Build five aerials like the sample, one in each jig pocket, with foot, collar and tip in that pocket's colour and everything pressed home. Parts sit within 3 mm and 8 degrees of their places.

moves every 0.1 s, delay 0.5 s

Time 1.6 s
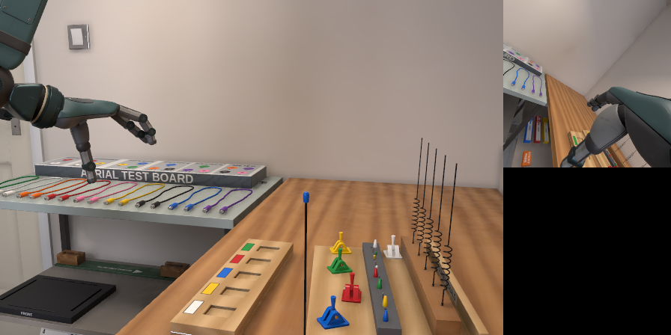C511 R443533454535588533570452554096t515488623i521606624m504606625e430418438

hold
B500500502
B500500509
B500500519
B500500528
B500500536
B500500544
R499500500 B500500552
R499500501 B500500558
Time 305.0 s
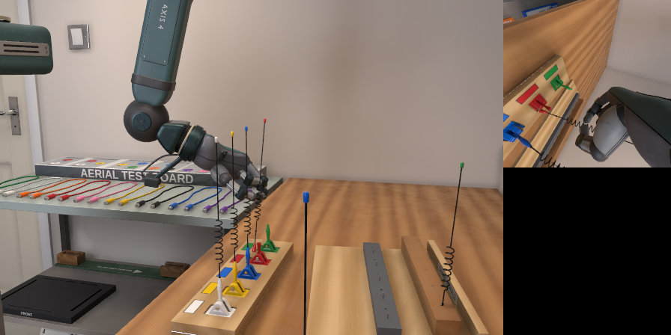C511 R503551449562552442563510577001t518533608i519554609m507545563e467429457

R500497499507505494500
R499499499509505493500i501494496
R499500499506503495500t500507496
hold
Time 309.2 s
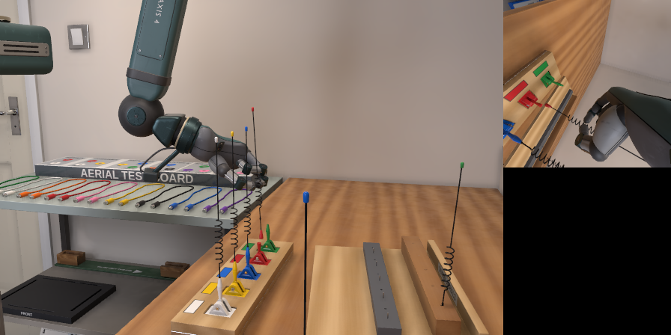C511 R503546449567547442566499575001t518533608i519554609m507545563e467430456

R500500500499500500500
R500500500497499504500
R500500501496498508500
R500499501495498510500
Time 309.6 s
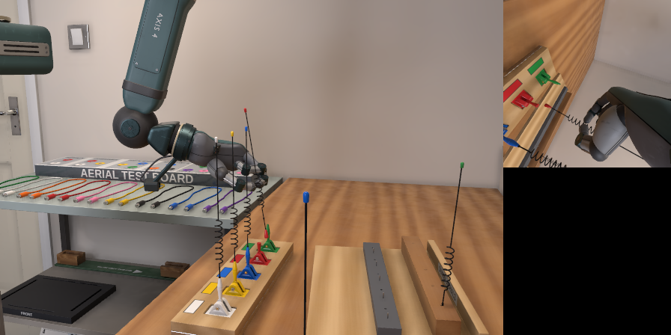C511 R503546449568545442566495575001t519533608i519554609m507545563e468433456

R500500501496498510500
R500500501498499506500
R500500500499499502500
hold
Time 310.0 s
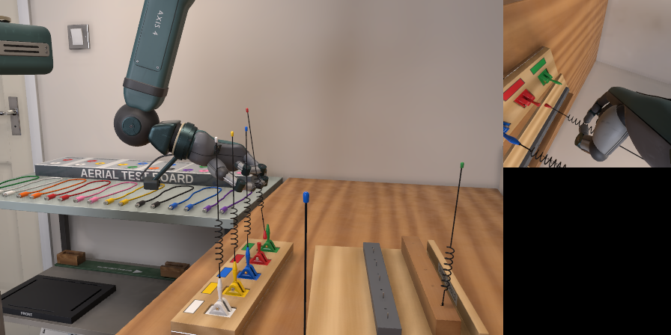C511 R503546449567547442565502576001t519533608i519554609m507545563e467430456

R500500500
Rt500508496i501493496
R500501500t500511494i502490494
Rt500512494i502490493
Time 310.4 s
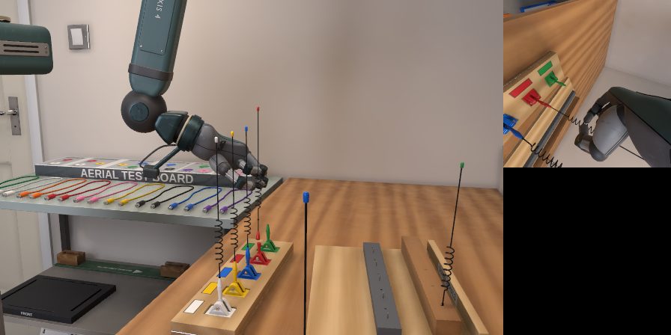C511 R503546449564550441562511577001t519533607i519554609m507545563e466426456

R501502499
R501503499t501512494i501489493
R500503500
R500502500
R500503500
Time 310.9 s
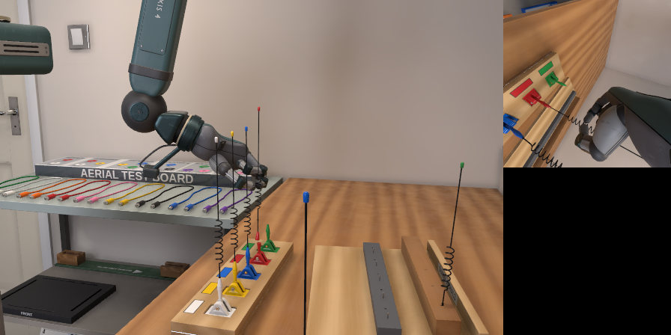C511 R503547449564550441562511577001t519533607i519554609m507545563e466426456

R500505500
R500506500
R500506500500500500500
R500505500
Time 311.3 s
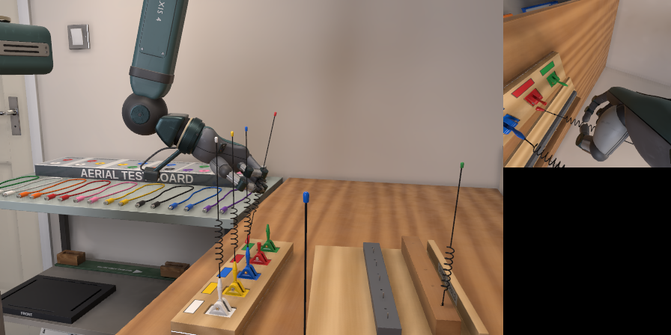C511 R503548449564550441563511577000t517534607i521554609m507545563e467427456

R500503500
hold
hold
hold
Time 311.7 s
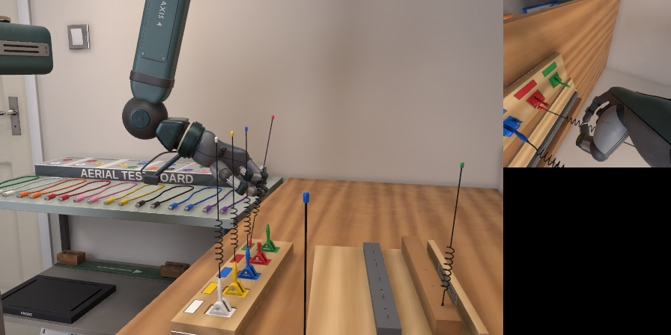C511 R503550449564550441563511577000t517534608i521554609m507545563e467430456

R500498500t503511494
R500495500
R500492500
R500490500
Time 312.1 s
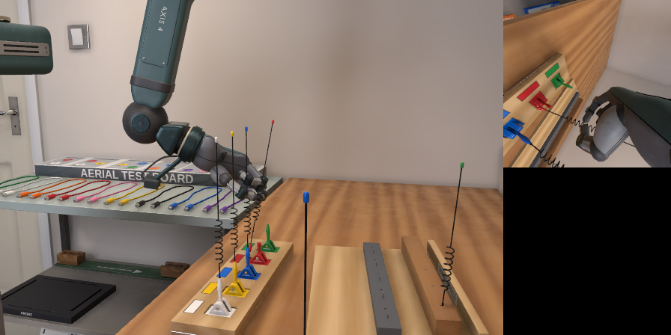C511 R503551449564550441563511577000t517534608i521554609m507545563e468431456

R500491500
R500492500
hold
hold
Rt504512494
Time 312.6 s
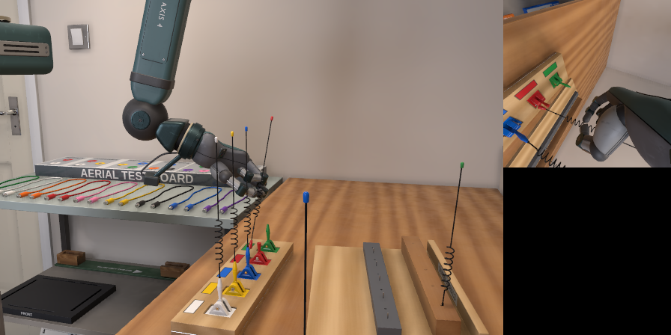C511 R503548449564550441563511577000t517534608i521554609m507545563e467427456

hold
hold
Rt502510495i500491494
Rt501509495
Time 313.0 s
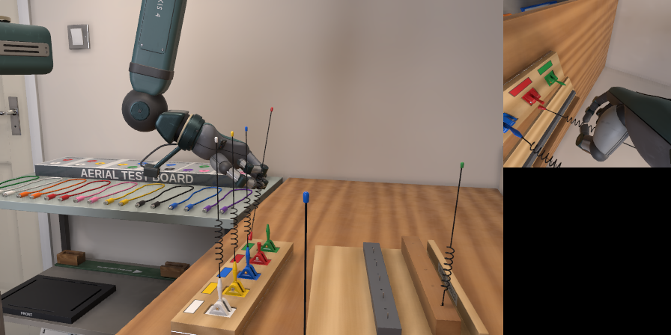C511 R503546449564550441563511577000t517534608i521554609m507545563e466425456

Rt501508496i499492495
hold
Ri499493495
Rt500508495i501494496
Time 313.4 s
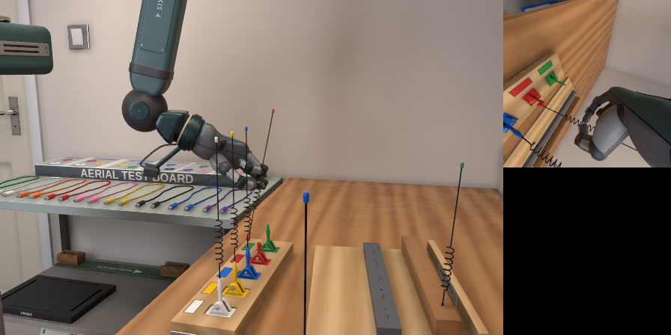C511 R503546449564550441563511577001t520534608i521554609m507545563e466425456

hold
Rt500507496
hold
hold
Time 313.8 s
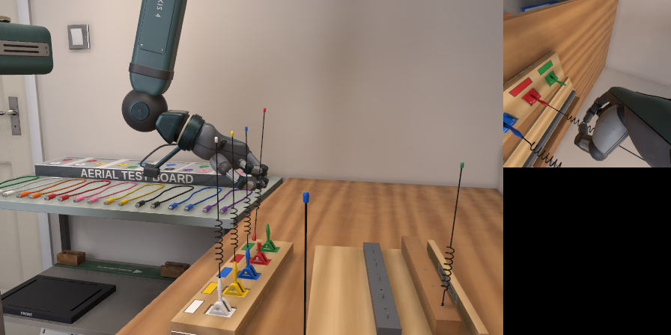C511 R503546449564550441563511577001t520533608i519554609m507545563e466425456

R499500500498499499500i501494497
R499499501496497498500
R499499501496498499500
hold
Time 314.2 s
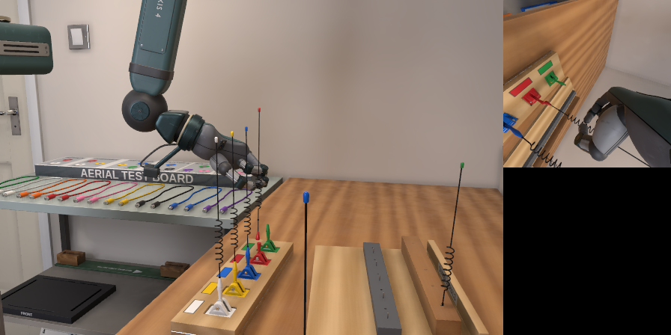C511 R503546449564550441563511577001t520533608i519554609m507545563e466425456

hold
R500501500500500500500
R501502500
R501502501
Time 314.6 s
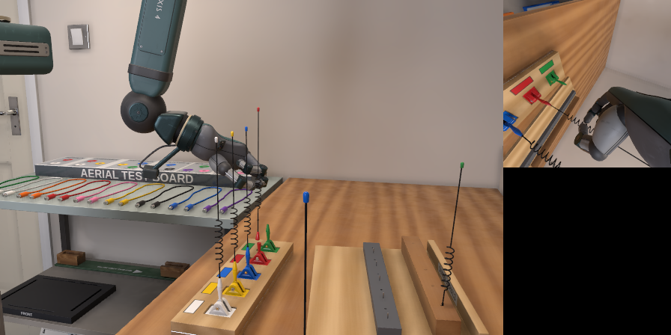C511 R503546449566547441561513578001t520533608i519554609m507545563e466426457

R500502501
R500503500
R500503500
R500504500
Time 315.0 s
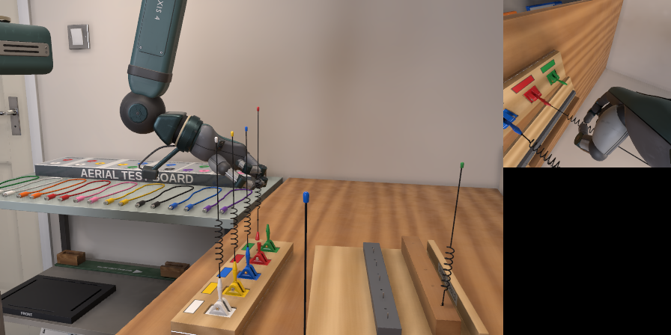C511 R503546449566547441561514578001t520533608i519554609m507545563e466427457

R500505500
R500506500
R500506500
R500505500t499507496i501494496
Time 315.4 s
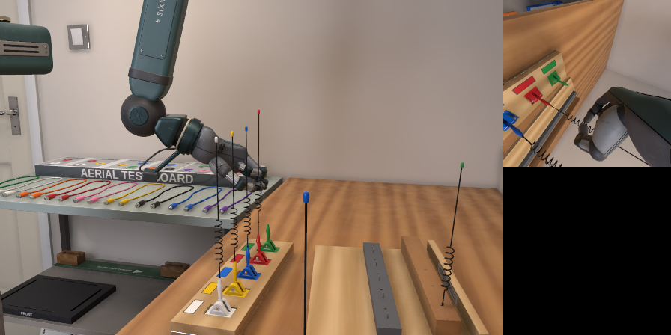C511 R503547449566547441561513578001t520533608i519554609m507545563e467428457

R500503500
R500502500
hold
hold
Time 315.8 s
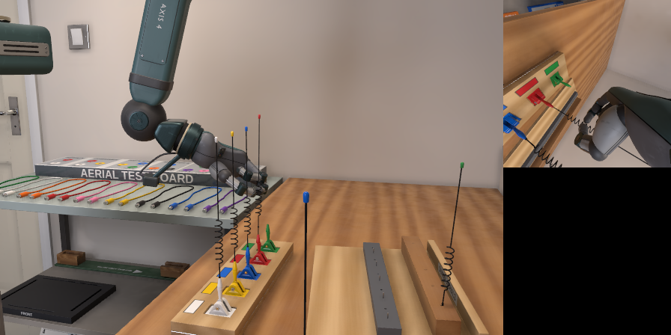C511 R503550449566547441561513578001t520533608i519554609m507545563e467430457

R500499500
R500498500
R500498500
R500498500
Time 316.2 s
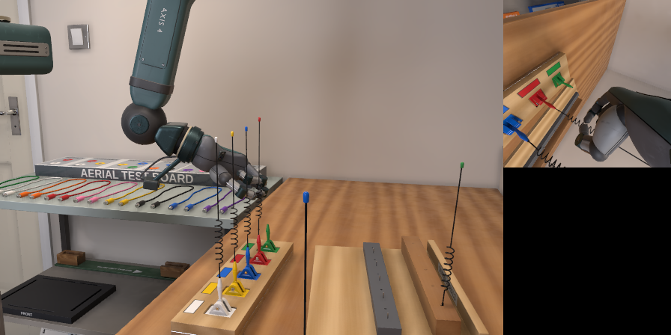C511 R503550449566546441561513578001t518533608i519554609m507545563e468431457

R500498500
hold
hold
hold
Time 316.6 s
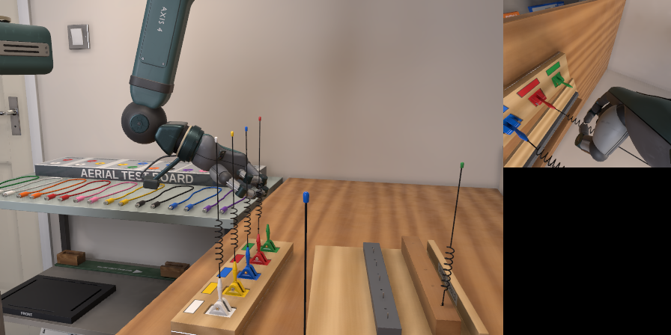C511 R503550449566547441561514578001t518533608i519554609m507545563e468431457

R500501500
R500503500
R500504500
R500503500
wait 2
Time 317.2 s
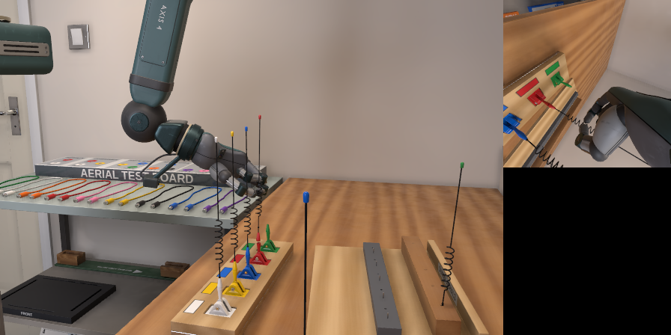C511 R503549449566547441561514578001t518533608i519554609m507545563e467430457

hold
R500502500
R500503500
R500504500
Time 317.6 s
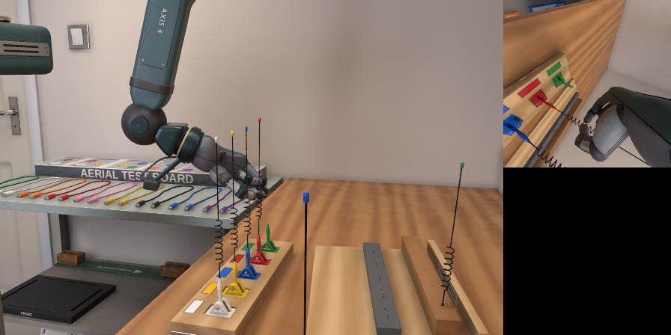C511 R503551449566547441561514578001t518533608i519554609m507545563e468432457

R501504500
hold
hold
hold
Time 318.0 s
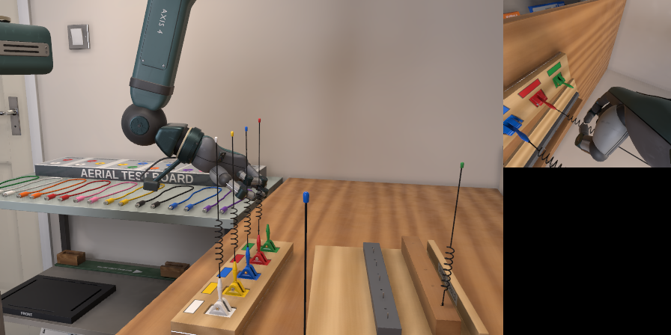C511 R503551449566547441561514578001t518533608i519554609m507545563e468432457

Rt500504498i501497498
Rt501500500i500499500
Rt500498500i500502500
Rt500495501i499505500
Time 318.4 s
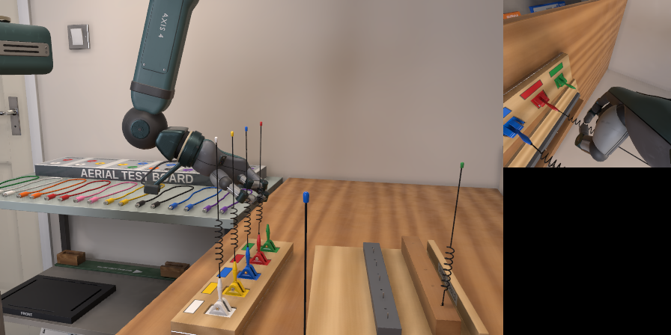C511 R504552449566547441561514578001t518533608i519554609m507545563e468433457

Rt499490499i498513499m500499503
Rt499492499i498514499m500499507
Rt499496499i499509500m500498507
Rt499500499m500500506
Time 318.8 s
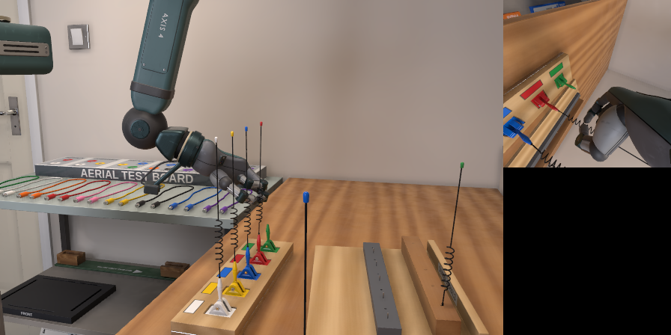C511 R503552449566547441561514578002t519533608i519554609m507545563e468433457

Ri500501500m500500505
hold
R496499504500499500500
R489498510500498500500
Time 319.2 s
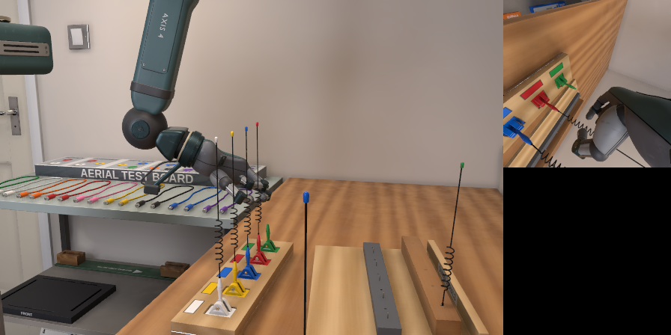C511 R503552449566547441561514578017t518524607i517567608m507544568e468433457

R486495519500495500500
R490492528501493500500
R507490527502494500500
R530490517503498500500
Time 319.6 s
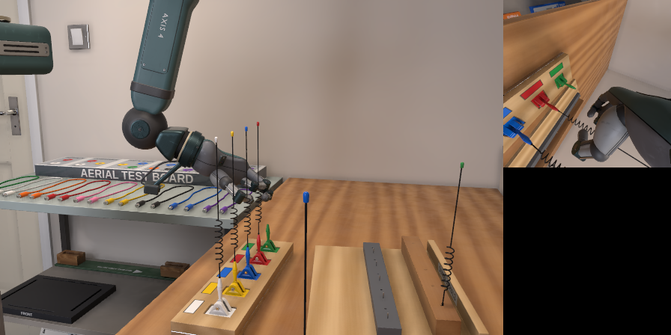C511 R503552450566547441560514579017t517524606i517569608m507543574e468433457

R547491508503501500500
R553491503503502501500
R553491501503502501500
R553491501503502500500
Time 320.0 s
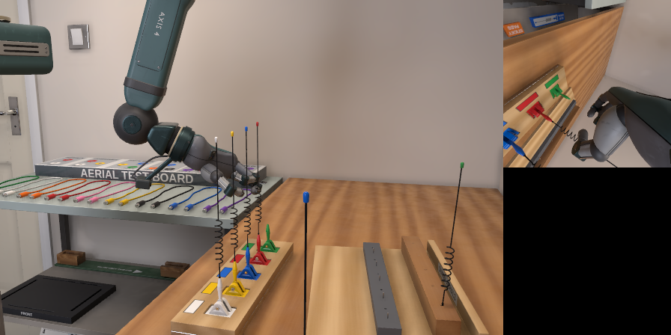C511 R501549460571547447554513583017t517524606i517569608m507543574e467430464

R553492500503502500500
R553492500503502501500
R553492499503503501500
R552491496503503500500
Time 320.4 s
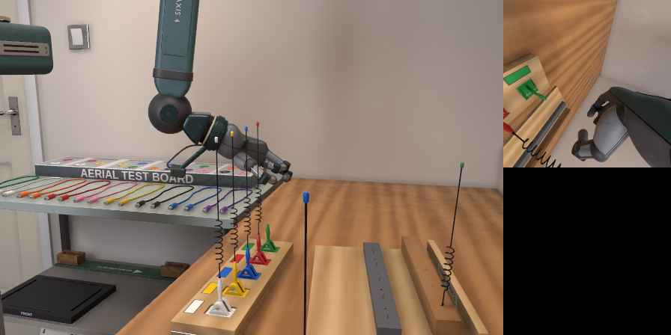C511 R519546462569550448555510583017t517524606i517569608m507543574e466425464

R548492486503505500500
R540493473504507500500
R527495461504509500500
R511497453503509500500
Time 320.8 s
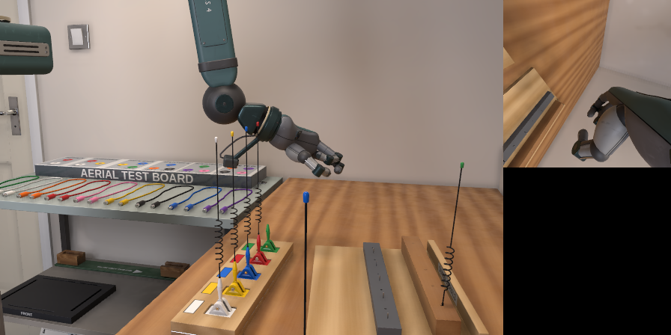C511 R543543461567552447558507581017t517524606i517569608m507543574e466426462

R500499449503510499500
R495500447503510499500
R494503447503510500500
R493509447503510500500
